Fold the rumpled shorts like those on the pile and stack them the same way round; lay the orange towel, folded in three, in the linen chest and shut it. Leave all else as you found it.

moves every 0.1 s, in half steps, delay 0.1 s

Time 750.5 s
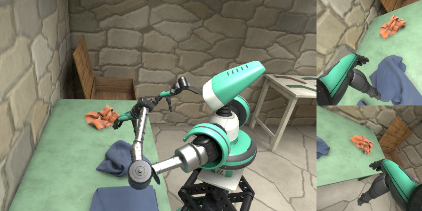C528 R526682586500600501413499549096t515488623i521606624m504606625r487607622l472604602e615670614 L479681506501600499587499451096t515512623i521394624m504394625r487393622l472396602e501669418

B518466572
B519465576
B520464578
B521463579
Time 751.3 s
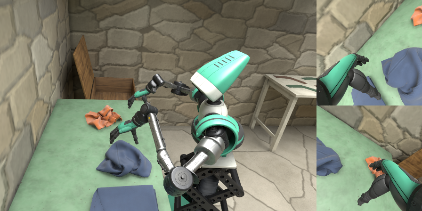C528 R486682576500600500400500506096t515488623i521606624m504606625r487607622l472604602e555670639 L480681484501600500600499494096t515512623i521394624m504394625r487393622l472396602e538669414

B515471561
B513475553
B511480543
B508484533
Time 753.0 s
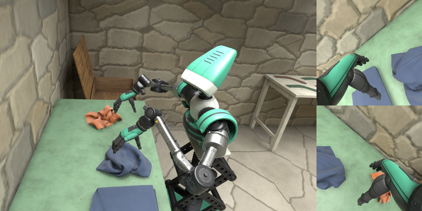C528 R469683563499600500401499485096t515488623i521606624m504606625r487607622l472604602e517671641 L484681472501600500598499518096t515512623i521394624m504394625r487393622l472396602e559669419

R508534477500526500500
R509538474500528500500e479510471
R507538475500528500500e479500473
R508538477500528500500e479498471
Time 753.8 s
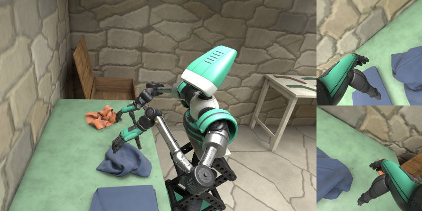C528 R473699553499600500403499523096t515488623i521606624m504606625r487607622l472604602e509673629 L484681472501600500598499518096t515512623i521394624m504394625r487393622l472396602e559669419

R508538477502528499500e480496461
R509538474500528500500e481498459
R510538476500526500500e481492462
R506530481500522500500e484484470
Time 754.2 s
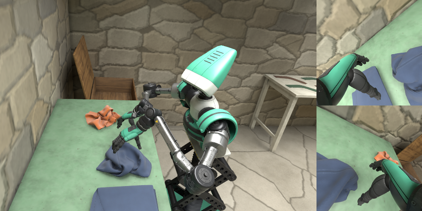C528 R474707548500600500410500544096t515488623i521606624m504606625r487607622l472604602e504672620 L484681472501600500598499518096t515512623i521394624m504394625r487393622l472396602e559669419

R504522488499516498500e488486479
R503510493e494492492
R502502499500502500500
hold
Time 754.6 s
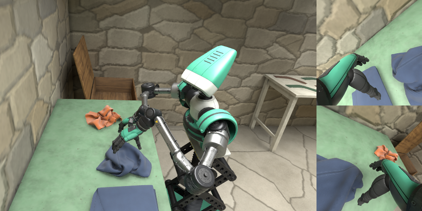C528 R475712545500600500416500554096t515488623i521606624m504606625r487607622l472604602e502670616 L484681472501600500598499518096t515512623i521394624m504394625r487393622l472396602e559669419

hold
R498512501e498492501
R494528502501498502500e497482502
R490542502503498505500e496478501
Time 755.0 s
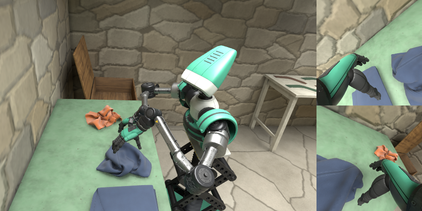C528 R475714545500600500416500554096t515488623i521606624m504606625r487607622l472604602e501668616 L484681472501600500598499518096t515512623i521394624m504394625r487393622l472396602e559669419

R487552502503496505500e495476496
R487558502503496505500e493476490
R488556504503498505500e492480486
R490544502501498504500e496492491
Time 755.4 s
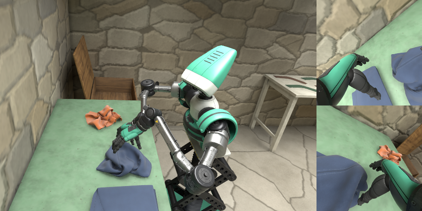C528 R472724545497600503415496552096t515488623i521606624m504606625r487607622l472604602e500664615 L484681472501600500598499518096t515512623i521394624m504394625r487393622l472396602e559669419

R491532501501498504500
R496516501
R500504500
hold
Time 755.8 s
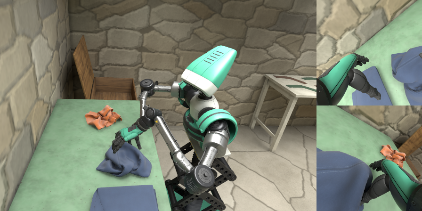C528 R470732546494600504414493551096t515488623i521606624m504606625r487607622l472604602e500663613 L484681472501600500598499518096t515512623i521394624m504394625r487393622l472396602e559669419

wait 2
R501504502
R501510502
R500512500
R500512500
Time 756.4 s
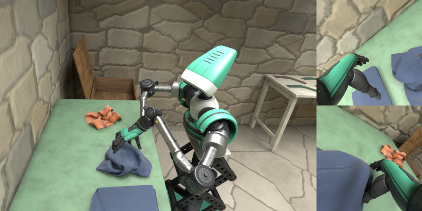C528 R471733546494600504414493551096t515487623i521606624m504606625r487607622l472604602e500664613 L484681472501600500598499518096t515512623i521394624m504394625r487393622l472396602e559669419

R500510500
R500510500
R500512500
R500500500500500500500t501502501
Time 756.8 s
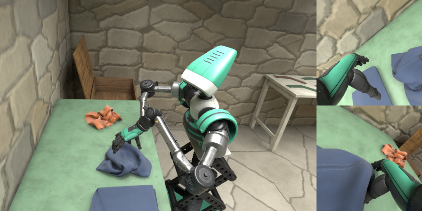C528 R470734546494600503414493551096t514486622i521606624m504606625r487607622l472604602e500665613 L484681472501600500598499518096t515512623i521394624m504394625r487393622l472396602e559669419

hold
Rt502502501
hold
Rt502503501
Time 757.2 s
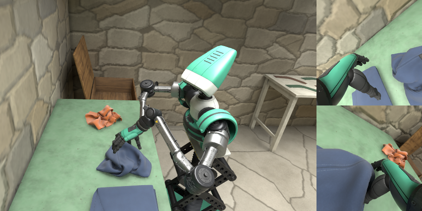C528 R470734546495600503414494551096t514487623i521606624m504606625r487607622l472604602e500665613 L484681472501600500598499518096t515512623i521394624m504394625r487393622l472396602e559669419

hold
Rt501504501i500499500m500499500r500499500l500499500
Rt501508502i500495501m500495500r500495500l500497502
Rt501509502i500495501
Rt501508502i500493501m500495500r500495500
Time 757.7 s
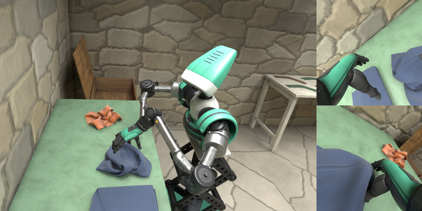C528 R471734546494600503414494551096t514488623i521604625m504605625r488605622l472603603e500665613 L484681472501600500598499518096t515512623i521394624m504394625r487393622l472396602e559669419

Ri500494500m500495500r500495500l500498501
Ri500495500m500495500r500495500l500497502
Ri500496500m500495500r500495500
Ri500495500m500495500r500495500l500498501
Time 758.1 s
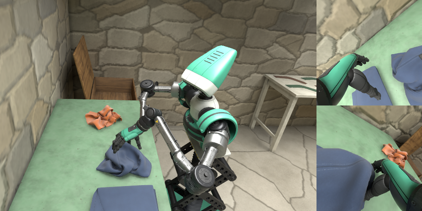C528 R471734546494600503414494551089t514492624i521595625m504598625r488598622l472600605e500665613 L484681472501600500598499518096t515512623i521394624m504394625r487393622l472396602e559669419

Rt500506500i500495500m500495500r500495500l501495502
Rt500507500i500495500m500495500r500495500l500495502
Ri500495500m500495500r500495500l500495502
Rt501508501i500495500m500495500r500495500l500494501
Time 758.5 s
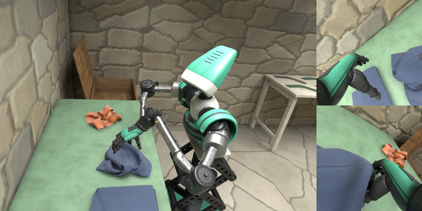C528 R471734546494600503414494551081t514494624i521590625m504592625r488592622l473593608e500665613 L484681472501600500598499518096t515512623i521394624m504394625r487393622l472396602e559669419

Rt501508501i500495500m500495500r500495500l500495501
R500504503t501508501i500495500m500495500r500495500l500497500
Ri500495500m500495500r500495500l499501499
Rt500507500i500495500m500495500r500495500l499503498
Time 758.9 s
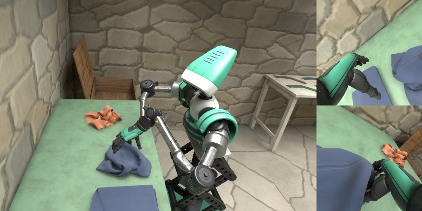C528 R471734546494600503414494551072t515498624i521584625m504586625r488586622l474583611e500665613 L484681472501600500598499518096t515512623i521394624m504394625r487393622l472396602e559669419

R498502501i500495500m500495500r500495500l499504498
Rt500507500i500495500m500495500r500495500l499506498
Rt500508501i500495500m500495500r500495500l499508498
Rt500508501i500495500m500495500r500495500
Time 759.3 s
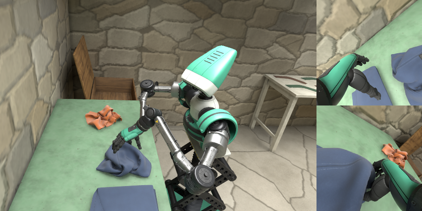C528 R471734546494600503414494551062t515502624i521579625m504580625r488580622l474583611e500665613 L484681472501600500598499518096t515512623i521394624m504394625r487393622l472396602e559669419

R500504503i500495500m500495500r500495500
Ri500495500m500495500r500495500
R498504501i500495500m500495500r500495500
Ri500495500m500495500r500495500
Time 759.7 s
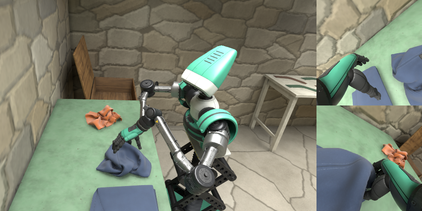C528 R471734546494600503414494551054t514505624i521573625m504574625r488573622l473590609e500665613 L484681472501600500598499518096t515512623i521394624m504394625r487393622l472396602e559669419

Ri500495500m500495500r500495500
R500502503i500494500m500495500r500495500
Ri500494500m500495500r500495500
Rt501506500i500494500m500495500r500495500
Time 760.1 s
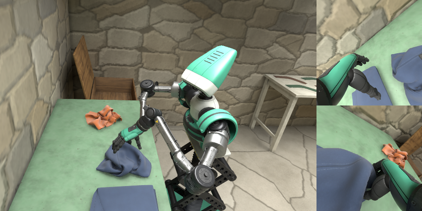C528 R471734546495600503414494551047t514505625i521568626m504567625r488567622l472590609e500665613 L484681472501600500598499518096t515512623i521394624m504394625r487393622l472396602e559669419

R498504501i500494500m500495500r500495500
Rt501506500i500493500m500495500r500495500
Rt501507500i500493500m500495500r500495500
Rt501508500i500492499m500495500r500495500
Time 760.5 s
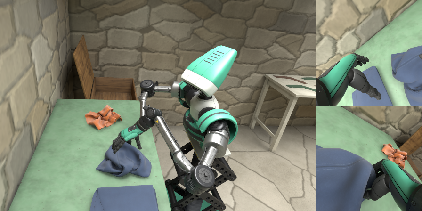C528 R471734546494600503414494551039t514507624i521562626m504561625r488561622l472590609e500665613 L484681472501600500598499518096t515512623i521394624m504394625r487393622l472396602e559669419

Ri500492499m500495500r500495500
Rt500508500i500492499m500495500r500495500
R500502503t500509500i500493499m500495500r500495500
Ri500493499m500495500r500495500
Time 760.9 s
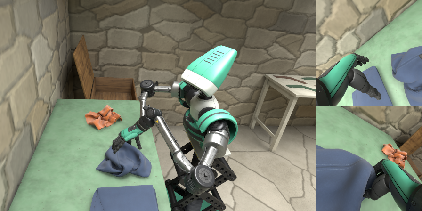C528 R471734546494600503414494551029t515510624i521554626m504555626r488555622l472590609e500665613 L484681472501600500598499518096t515512623i521394624m504394625r487393622l472396602e559669419

Rt500509500m500495500r500495500
R500504500t500504500m500494500r500495500
Rt501516498i499493497m500497498
Rt503532493i498487494m500494496l500499500
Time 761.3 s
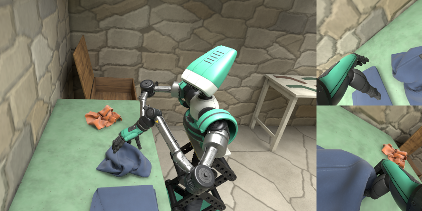C528 R471734546494600503414494551020t514514625i521548625m504549626r488549622l472590609e500665613 L484681472501600500598499518096t515512623i521394624m504394625r487393622l472396602e559669419

Rt505544486i497481490m501491494
Rt504540485i497484491m501491496l500498501
R500502503m501492497l500497501
Rt505536485i497482490
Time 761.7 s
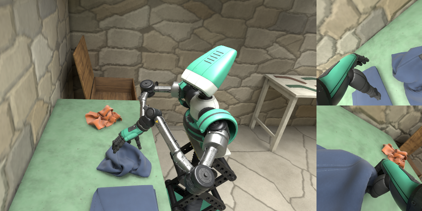C528 R471734546494600503414493551003t514527623i521545624m503544623r488547622l472589609e500665613 L484681472501600500598499518096t515512623i521394624m504394625r487393622l472396602e559669419

Rt505537485l500499500
R498504501
Ri497480489
Rt505536484m500491495l500499500
hold
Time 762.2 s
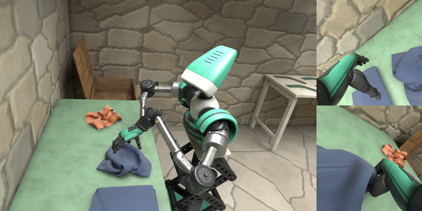C528 R471734546494600503414493551002t515529623i521547625m505545624r488547622l472587610e500665613 L484681472501600500598499518096t515512623i521394624m504394625r487393622l472396602e559669419

hold
Rt505537484
R501502502
hold
R498504501
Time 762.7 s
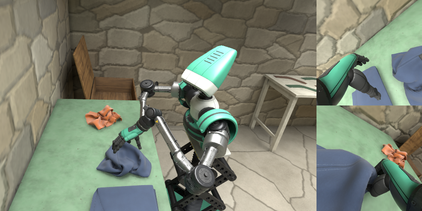C528 R471734546494600503414493551002t515529623i521547625m504545625r488547622l472585610e500665613 L484681472501600500598499518096t515512623i521394624m504394625r487393622l472396602e559669419

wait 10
R500502503 L500498500
R500494503e502490499 L500490500e500498503
R498482501e505476497 L500478500e500490507
R500468500501500502500e508462497 L501466502e503480508
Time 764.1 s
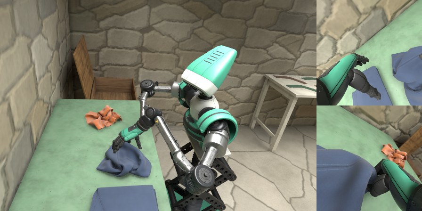C528 R471734546494600503414493551001t515530623i521548625m504545625r488547622l472585610e500664613 L484680472501600500598499518096t515512623i521394624m504394625r487393622l472396602e559669419

R503458500e509454496 L504458502e504470509
R503450500e510448498 L503452500e504466509
R500442500e510442500 L500444500e501462512
R500446500e510444500 L500450500498500501500e501460509
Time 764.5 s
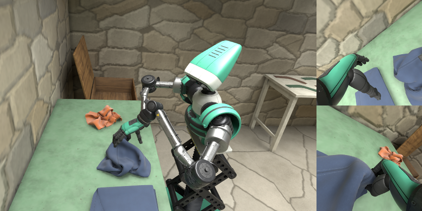C528 R471725546493600504414492551001t515531623i521548625m504545625r488547622l472585610e502654612 L484670472501600500598499518096t515512623i521394624m504394625r487393622l472396602e559662421

R500458500e509452499 L500460500e506462505
R500462500e509456499 L500464500e506466505
R500462500e509456499 L500462500e505466507
R500460500e509456499 L500460500e505464507
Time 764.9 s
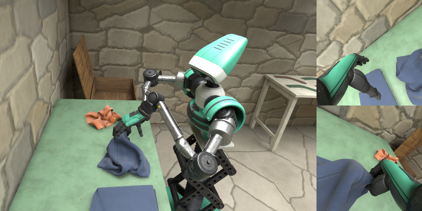C528 R470713546493600504414492551000t515532623i522549625m504545625r488547622l472585610e504641612 L484659472500600499598500518096t515512623i521394624m504394625r487393622l472396602e560652423

R501458502e509454499 L500460500e505462507
R500456500e507452500 L500458500e505460507
R500458500e507452500 L501458502e503462505
R502462499e506456498 L501462502e503464505
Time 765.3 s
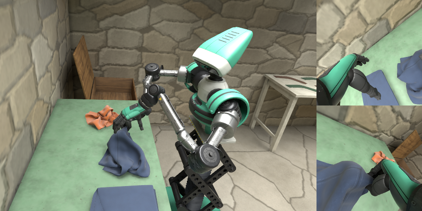C528 R470705546493600504414492551000t515532623i522549625m504545625r488547622l472585610e505633611 L484652472500600499598500518096t515512623i521394624m504394625r487393622l472396602e560646424

R500462500e506458498 L500464500502500499500e503466505
R500460500e506458501 L499462498e503464505
R501460502e506456501 L500460500e502464506
R503460500e504456499 L501460502e502464506
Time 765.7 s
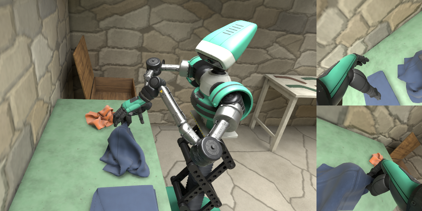C528 R470697546493600504414492551000t515533623i522549625m504544624r488547622l472585610e507624611 L484643472501600500598499518096t515512623i521394624m504394625r487393622l472396602e561638425

R502460499e504456499 L501462502e502466506
R500460500499500498500e504456499 L500462500e500466507
R500464500e503458498 L499464498e502468506
R500472500e502462496 L500472500e503470505
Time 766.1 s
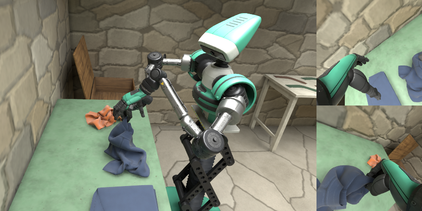C528 R471688546494600504414493551000t515533623i522549625m504544624r488547622l472585610e508614610 L484634472501600500598499518096t515512623i521394624m504394625r487393622l472396602e561630427

R500482500e502474496 L500484500e503484505
Le500500507
hold
hold
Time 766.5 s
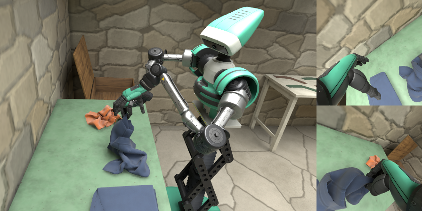C528 R470685546494600504414493551000t515533623i522549625m504544624r488547622l472585610e508608610 L484631472501600500598499518096t515512623i521394624m504394625r487393622l472396602e562627428

hold
hold
hold
hold
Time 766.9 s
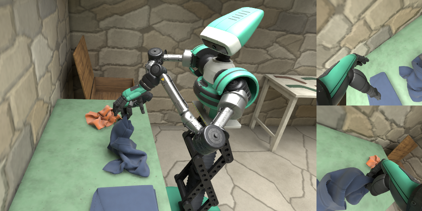C528 R470685546494600504414493551000t515533623i522549625m504544624r488547622l472585610e508609610 L484631472501600500598499518096t515512623i521394624m504394625r487393622l472396602e562627428

hold
hold
hold
hold
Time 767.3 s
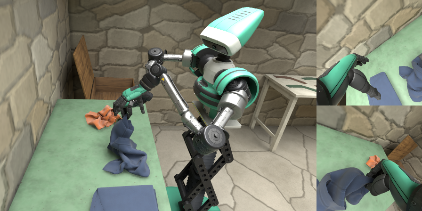C528 R470685546494600504414493551000t515533623i522549625m504544624r488547622l472585610e508609610 L484631472501600500598499518096t515512623i521394624m504394625r487393622l472396602e562627428

hold
hold
hold
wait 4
R499482496500498503500
